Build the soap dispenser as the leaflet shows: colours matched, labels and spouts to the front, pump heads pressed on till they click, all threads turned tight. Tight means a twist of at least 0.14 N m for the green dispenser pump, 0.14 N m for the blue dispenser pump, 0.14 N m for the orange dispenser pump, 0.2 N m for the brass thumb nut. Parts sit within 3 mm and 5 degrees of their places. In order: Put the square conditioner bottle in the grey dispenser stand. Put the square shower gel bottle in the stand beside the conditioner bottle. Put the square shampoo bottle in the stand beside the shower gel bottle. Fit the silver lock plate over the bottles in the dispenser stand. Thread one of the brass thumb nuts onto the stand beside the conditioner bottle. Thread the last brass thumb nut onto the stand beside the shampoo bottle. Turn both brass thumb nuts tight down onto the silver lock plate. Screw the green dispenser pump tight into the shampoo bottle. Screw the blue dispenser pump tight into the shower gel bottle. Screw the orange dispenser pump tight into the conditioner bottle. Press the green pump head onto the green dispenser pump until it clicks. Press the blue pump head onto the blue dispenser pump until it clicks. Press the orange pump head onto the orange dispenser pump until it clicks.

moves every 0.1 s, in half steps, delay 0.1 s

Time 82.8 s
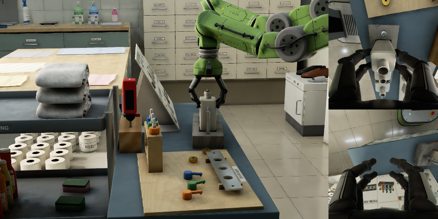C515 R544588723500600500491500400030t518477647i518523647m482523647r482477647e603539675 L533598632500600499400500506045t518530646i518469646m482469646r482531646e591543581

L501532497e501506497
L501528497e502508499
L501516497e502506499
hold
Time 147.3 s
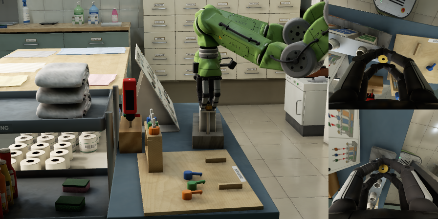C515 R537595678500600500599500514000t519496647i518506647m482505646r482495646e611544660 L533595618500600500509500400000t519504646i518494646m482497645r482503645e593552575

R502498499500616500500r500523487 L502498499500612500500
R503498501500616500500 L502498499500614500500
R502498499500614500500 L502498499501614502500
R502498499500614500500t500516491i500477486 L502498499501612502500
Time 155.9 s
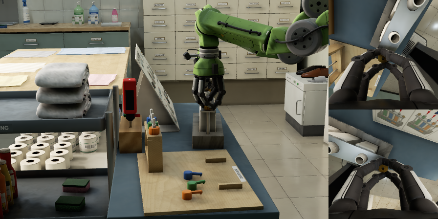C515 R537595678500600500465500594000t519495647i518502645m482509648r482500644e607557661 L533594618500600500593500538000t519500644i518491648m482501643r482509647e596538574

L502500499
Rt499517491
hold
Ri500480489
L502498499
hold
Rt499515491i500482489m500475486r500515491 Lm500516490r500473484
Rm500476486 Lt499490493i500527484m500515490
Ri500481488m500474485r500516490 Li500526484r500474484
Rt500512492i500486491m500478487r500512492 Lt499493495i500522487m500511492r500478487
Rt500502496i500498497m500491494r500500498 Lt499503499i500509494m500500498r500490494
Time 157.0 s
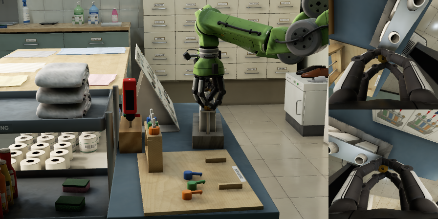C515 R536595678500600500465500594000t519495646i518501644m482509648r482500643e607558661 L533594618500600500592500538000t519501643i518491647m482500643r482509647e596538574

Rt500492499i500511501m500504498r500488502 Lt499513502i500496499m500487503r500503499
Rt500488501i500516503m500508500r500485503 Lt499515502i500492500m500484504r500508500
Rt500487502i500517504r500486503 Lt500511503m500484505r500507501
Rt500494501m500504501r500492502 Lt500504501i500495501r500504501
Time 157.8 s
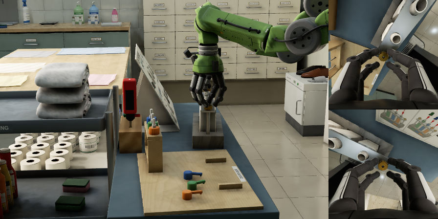C515 R537592678500600500455500589018t519484647i518517647m482515647r482484647e607557661 L532591618500600500587500549015t518515646i518485647m482484646r482516647e595537574

R508496499500400500500t500502500m500499500r500502500 L494496496500396500500
R506498499500392500500i500498500m500499500 L490498496500390500500t500499501m500501500
R506498499500392500500 L490500496500390500500i500501500r500499500
R507498501500390500500m500499500r500501500 L491500495500394500500m500501500
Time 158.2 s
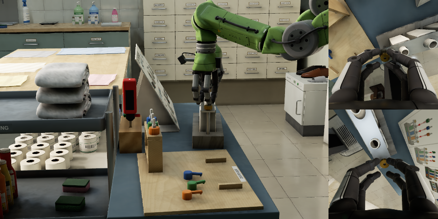C515 R538591679500600500407500537013t519486646i518514647m482514647r482486647e608554661 L530591618500600500530500595012t518514646i518486647m482486646r482514646e594539575

R507498501500390500500 L494498496500410500500t500499500i500501500m500501500r500499500
R506498499500392500500t500501500i500499500m500499500r500501500 L497498497500432500500r500499500
R508500499500392500500 L498500496500460500500
R508500499500390500500 L499498498501484502500
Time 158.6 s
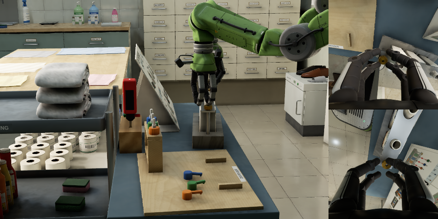C515 R539591679500600500409500459011t519487646i518513647m482513647r482487647e610552661 L529591617501600500472500596010t518513647i518487647m482487646r482513646e592541575

R506498499500390500500
R506498499500390500500
R507498501500394500500
R506498499500398500500
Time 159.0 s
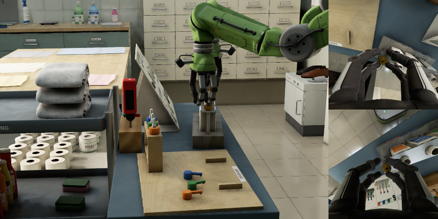C515 R540591679500600500466500406010t519487646i518513647m482513647r482487646e611549660 L528591617500600500469500595010t518513647i518487647m482487646r482513646e592541575

R506498499501414502500
R506500499500436500500
R504498500500462500500
hold
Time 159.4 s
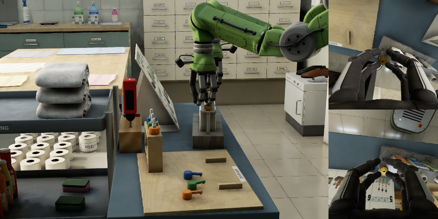C515 R541591679500600500521500402010t519487646i518513647m482513647r482487646e613547660 L528591617500600500469500595010t518513647i518487647m482487646r482513646e592541575

hold
hold
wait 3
R501504497 L503504497
R501508497 L503510497
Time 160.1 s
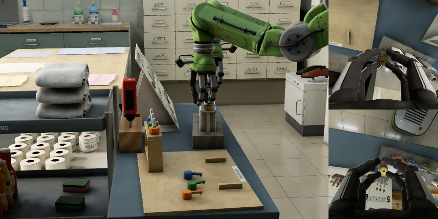C515 R541591679500600500524500403010t519487646i518513647m482513647r482487646e613547660 L528591617500600500469500595010t518513647i518487647m482487646r482513646e592541575

R501512497 L503514497
R504516498 L502516499
R504520498 L502522499
R504526498 L501528497m500501501
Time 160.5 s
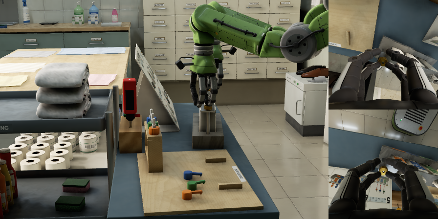C515 R541592679499600500524500403010t519487646i518513647m482513646r482487646e613548660 L528592617500600501469499595010t518513647i518487647m482486646r482513646e592542575

R504526498 L501528497
Rr500501501 Lm500502502r500500502
R503526501 Lr500500502
Rm500501502 Lm500502503
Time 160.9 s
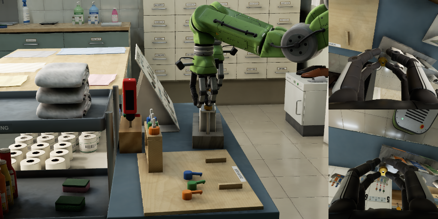C515 R541592679497600500524501403010t519487646i518513647m482512645r482486646e614548660 L528592617500600501469499595010t518513647i518487647m482486645r482513645e591542575

R503528501m500501502r500501502 L501530497
R504538500 L500540496
R507548501499502494500r500501502 L499550494497502499500m500502502r500500502
R506552499499514492500m500501503 L500552496496514500500
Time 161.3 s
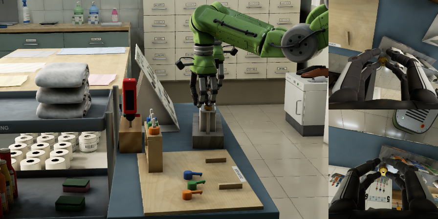C515 R541592679496600500524501403010t519487646i518513647m482512645r482487646e614549660 L528592617500600502469498595010t518513647i518487647m482487646r482513646e591542575

R507550497498528490500r500502502 L499552498496526500500m500502503
R507550495497534488500 L498552501496534500500
R507550495497536488500m500502504r500502503 L499552503494536501500
R506550493497538488500r500501503 L499552503494536501500
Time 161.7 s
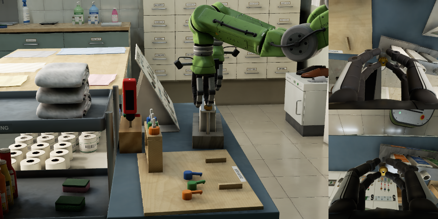C515 R541593678495600501506501400010t519487646i518513647m482511645r482487645e614550660 L528592617500600502487498599010t518513647i518487647m482488645r482514646e590541575

R506550493497534488500 L501552502496534500500m500500504
R507550495497522488500m500504504 L502550499496522500500r500500503
Rm500505505r500501504 L501550497496510502500
Rm500506505 Lm500499504
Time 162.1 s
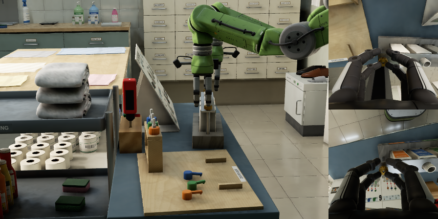C515 R540592678495600502487502401010t519487646i518513647m482510645r482487646e614550659 L528592618501600501505499600010t518513647i518487647m482489646r482513646e589540576

Rm500507505r500500504 Lr500500503
R509552496495504487500 L501552497496504500500m500498504
R508552494495516487500m500508504 L502552499496516502500
R509554492495530487500r500499503 L503552501496528502500m500498504
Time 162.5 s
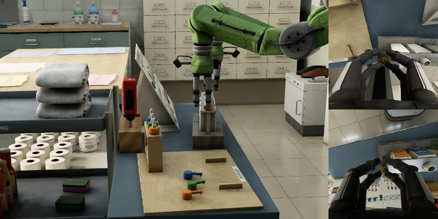C515 R541592678495600502485502401010t519487646i518513647m482510646r482488646e614550659 L528592618501600501507499600010t518513647i518487647m482488646r482512646e589540577

R509554490495536487500m500509504 L503552503496536502500m500498504
R511554489493536488500m500510504r500498503 L505552502498538501500r500501503
R510554487493536488500 L504552500498538501500m500497504r500502503
R510552487493534488500m500511504 L506552499498534501500m500496504r500504503
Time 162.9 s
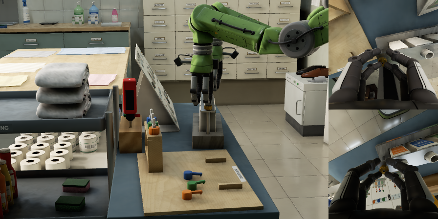C515 R540592677494600503462501407010t519487646i518513647m482510646r482489646e614551659 L528592620500600501531499595010t518513647i518487647m482489646r482510646e589540577

R510552487493522488500m500511505r500497504 L506552498498522501500m500495504
R511552489493510488500m500512505r500496504 Lm500494504r500506503
Rr500495504
Rm500513506r500494505 Lm500493505r500507504
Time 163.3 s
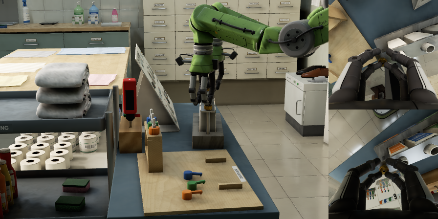C515 R540592677495600503450500413010t519487646i518513647m482510645r482490646e614552659 L528592620500600500543500590010t518513647i518487647m482490646r482510646e590539577

R511552491493502488500 L504552494500504500500r500508504
R510554487493512488500m500514506r500493505 L505552496500514500500m500492506
R510556483493522488500m500515506 L507554495500524500500m500491506r500509505
R510556483493528488500m500516506r500492505 L507554497499530498500m500490506r500509505
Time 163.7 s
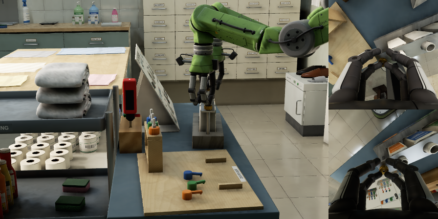C515 R540592676494600504445500416010t519487646i518513647m482510645r482489646e614552659 L528592621499600500548500588010t518513647i518487647m482491645r482510645e590539577

R508556483490530487500m500517506 L507554497499530498500m500489506r500510505
R508556483490530487500m500518506r500491505 L507554497500530500500m500488506
R507554486491528489500r500491506 L507552497500528500500m500487506r500511505
R507542486491516489500m500520507r500490506 L507540497499520498500m500486506r500512506
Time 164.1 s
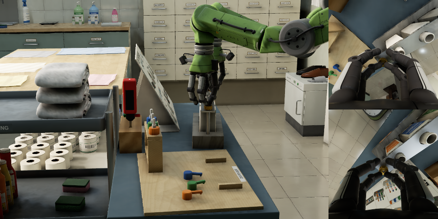C515 R539593676495600504429500429010t519487646i518513647m482509645r482489645e613552659 L529592621499600500565501576010t518513647i518487647m482491645r482510645e590538578

R506528489m500520507r500489506 L507528495m500485507r500513506
R507514491491502489500m500521507r500488506 L504514494
R505500491 L504502494m500484506r500515506
R506488493m500521505r500487505 L504490494503500501500m500483505r500515505
